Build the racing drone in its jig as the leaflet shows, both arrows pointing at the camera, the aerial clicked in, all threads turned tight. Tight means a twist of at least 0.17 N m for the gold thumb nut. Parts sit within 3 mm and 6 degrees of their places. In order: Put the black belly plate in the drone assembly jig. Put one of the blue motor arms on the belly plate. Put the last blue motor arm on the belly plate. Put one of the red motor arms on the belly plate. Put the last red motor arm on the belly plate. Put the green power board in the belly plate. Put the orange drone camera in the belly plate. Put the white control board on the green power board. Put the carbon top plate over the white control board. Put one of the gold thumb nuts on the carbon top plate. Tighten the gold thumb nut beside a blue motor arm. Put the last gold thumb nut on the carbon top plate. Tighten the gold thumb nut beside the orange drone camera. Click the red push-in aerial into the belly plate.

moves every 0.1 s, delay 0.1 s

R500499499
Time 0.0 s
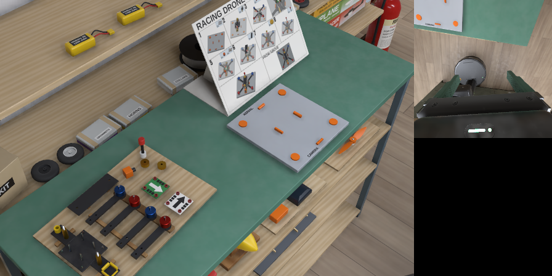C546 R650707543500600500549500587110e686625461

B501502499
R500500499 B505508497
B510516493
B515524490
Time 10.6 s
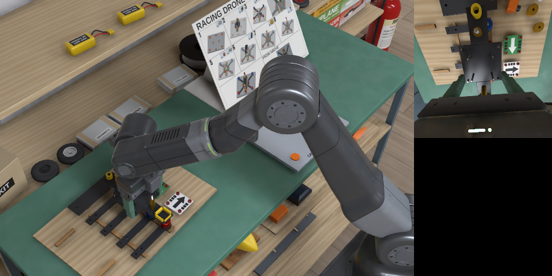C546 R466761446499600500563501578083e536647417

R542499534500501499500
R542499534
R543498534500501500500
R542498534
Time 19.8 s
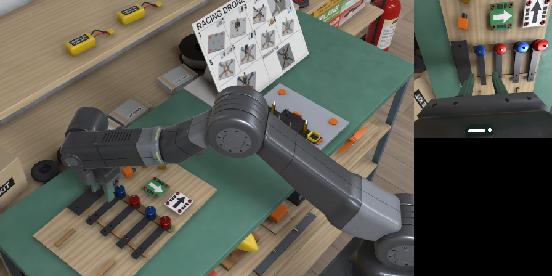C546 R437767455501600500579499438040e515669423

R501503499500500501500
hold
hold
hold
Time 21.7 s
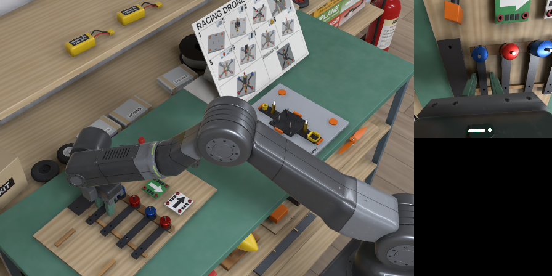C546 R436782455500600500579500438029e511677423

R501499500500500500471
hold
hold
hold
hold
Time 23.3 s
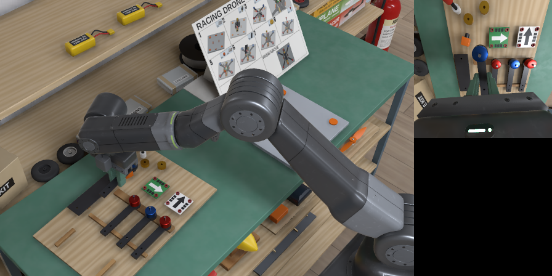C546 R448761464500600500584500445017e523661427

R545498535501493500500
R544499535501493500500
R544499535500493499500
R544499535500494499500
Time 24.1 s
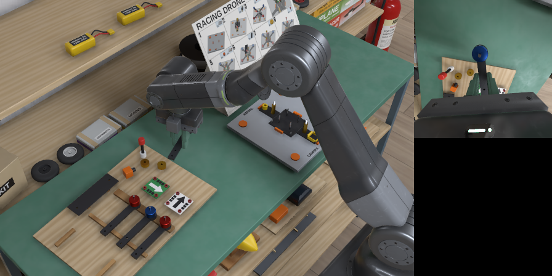C546 R486760494500600500593500464017e542649442

R544499535500493499500
R544499535500494500500
R544499534500494500500
R544499534501493500500
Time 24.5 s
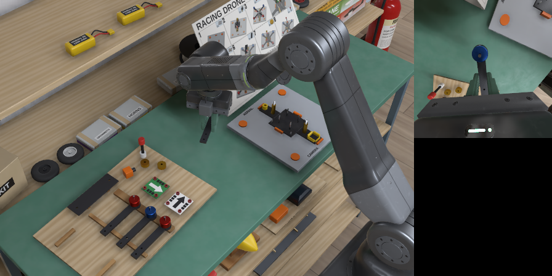C546 R505761509500600500596500473017e550647449

R544499534501493499500
R544499534501494499500
R544499534500494500500
R544499534500493500500
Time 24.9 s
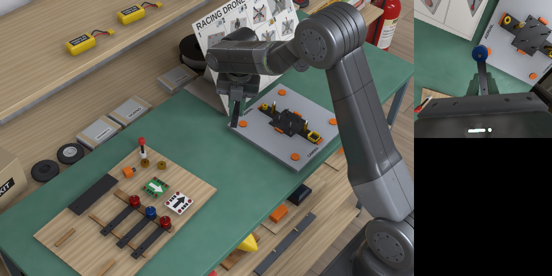C546 R524760524500600500599500483017e559647457

R543499534500493499500
R543500534501493499500
R543501535501493500500
R543504533500494500500
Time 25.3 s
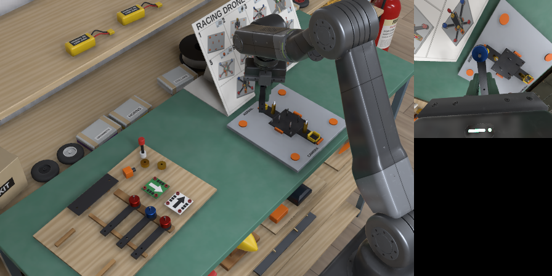C546 R543760539500600500600500494017e567649466

R538510529500495500500
R531516523501495500500
R518521513
R506521504
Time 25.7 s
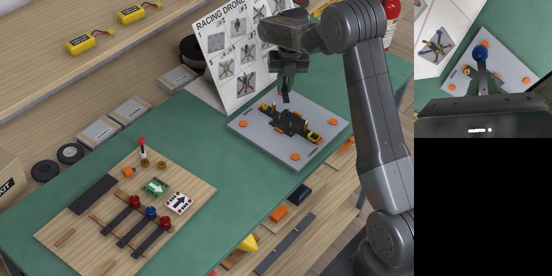C546 R560765552500600500600500503017e573654476

R500512499
R500503498
hold
R500499499
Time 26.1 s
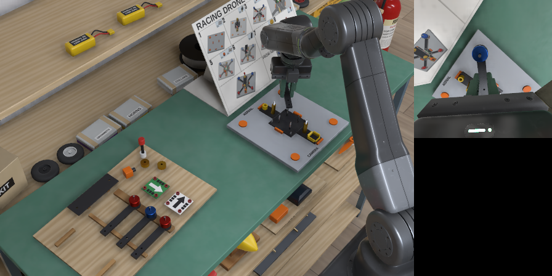C546 R561771553500600500600500503017e573657479

hold
hold
R499499498
R498499497
hold
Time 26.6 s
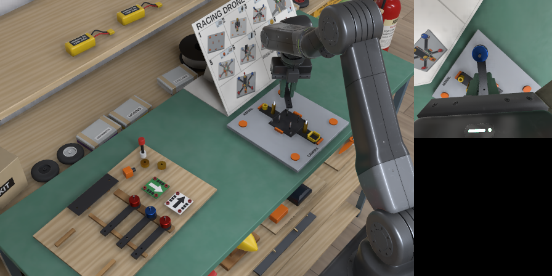C546 R561771553500600500600500503017e573657479

hold
hold
R500500499
R500502499500499499500
R500503499
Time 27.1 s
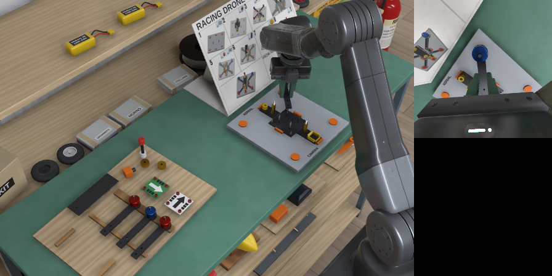C546 R561771553500600500600500503017e573657479

R500504499
R501504499
R501504499
R500504499
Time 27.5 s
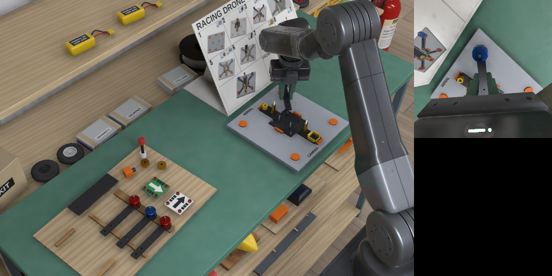C546 R561773553501600500600499504017e572659480

R500504498
R500504498
R500503499
R500503499
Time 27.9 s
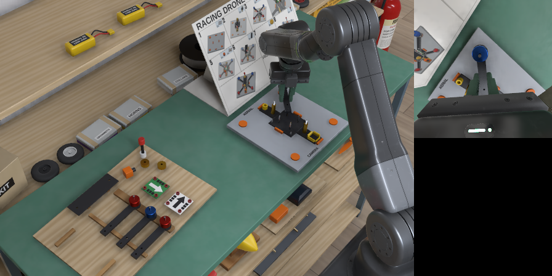C546 R561776553501600500600499504017e572660481

R500503499
R500504499
R500504499
R500504499
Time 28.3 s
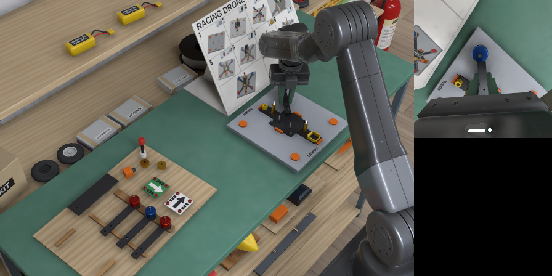C546 R561778553501600500600499504017e572661482

R500504498
R500504498
R500504499
R500503499
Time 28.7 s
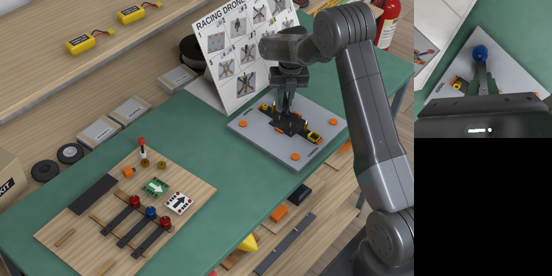C546 R561780553501600500600499504017e571662483

hold
hold
R500500499500500500510
hold
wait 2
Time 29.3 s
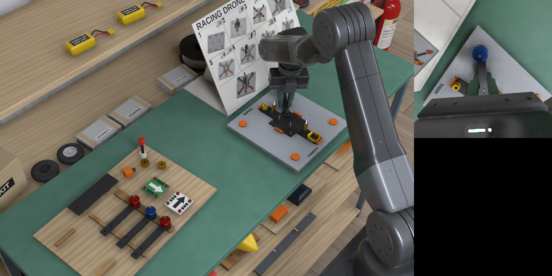C546 R561781553501600500600499504017e571662483

R500499499
hold
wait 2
R500485499
R500471498
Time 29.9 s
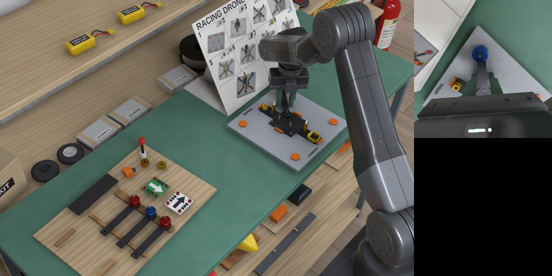C546 R561781553501600500600499504027e571662483

R497459495
R492456490500501500504
R481466478500504500500
R471481465500506500507
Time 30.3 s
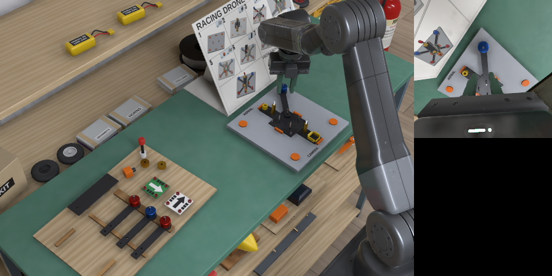C546 R558764550500600500600500503027e573654476

R465491459500507500500
R464496458500507500503
R464499458500507500500
R465499458500507500503
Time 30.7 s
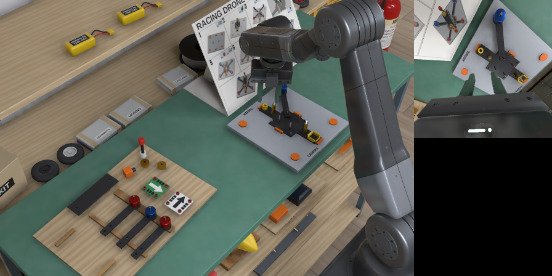C546 R543760533501600501600499492037e568647464

R465499458500507500500
R465499458500507501500
R464499458500507501500
R464499458499507500500
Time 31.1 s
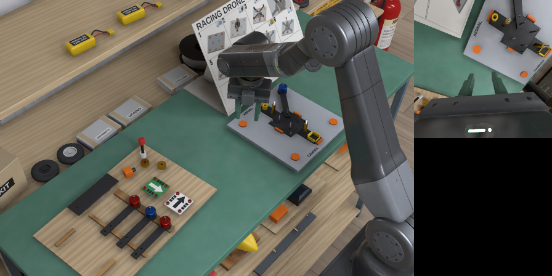C546 R527760516501600501598500481040e562643453

R464500458499507500500
R465500459500507501500
R465499459500507501500
R465499459500507500500
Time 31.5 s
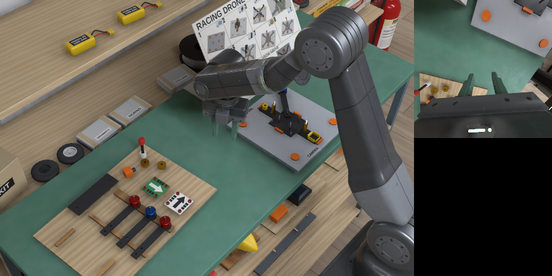C546 R511760498501600501596500471040e555641444

R465500458499507500500
R465500458499507501500
R465499459500507501500
R465499459500507501500
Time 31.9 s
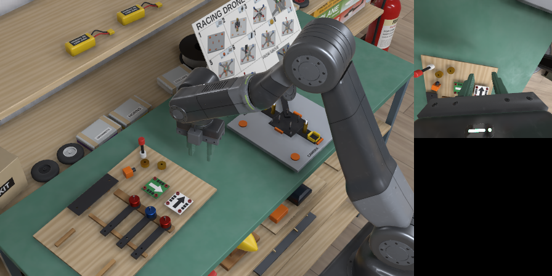C546 R495761480501600500592499461040e549642435

R465499459500507501500
R465499459499507500500
R465499459499507500500
R465500459500507501500
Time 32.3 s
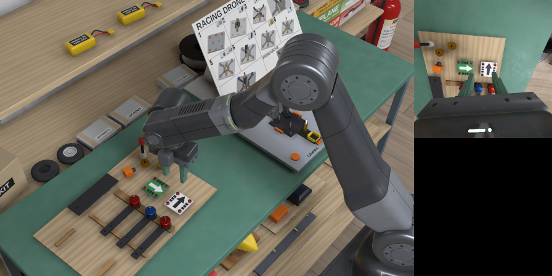C546 R479760462501600500587499451040e542643426

R466501459500507501500
R466502460499506500500
R469506464499506500500
R474511469500505501500
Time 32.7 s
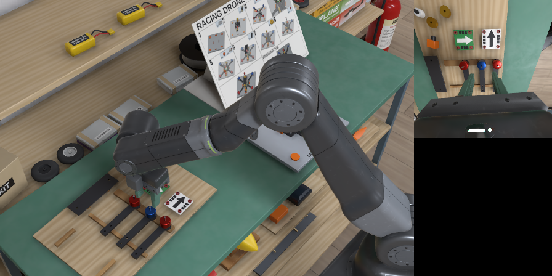C546 R464761445501600500582499443040e534648418

R485516480500503501500
R494517491
R499512498
hold
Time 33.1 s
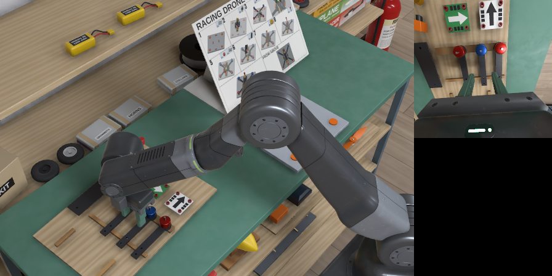C546 R457768438501600500579499439040e527653414

hold
hold
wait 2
R503499501
R503499502
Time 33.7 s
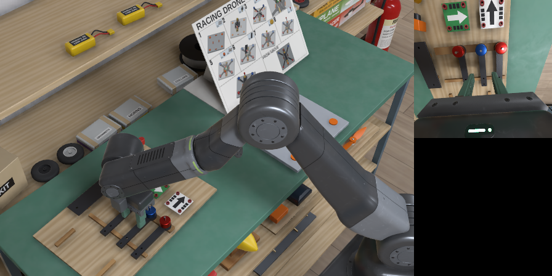C546 R457769438501600500580500439040e527654414

hold
hold
hold
R501507499500501500489
R501516499
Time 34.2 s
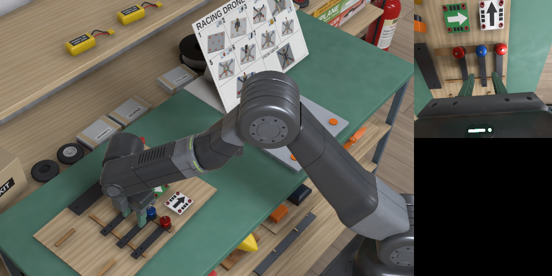C546 R458769438500600500579500439040e527654414

R501521499
R501521500500500501500
R501518500
R501513500
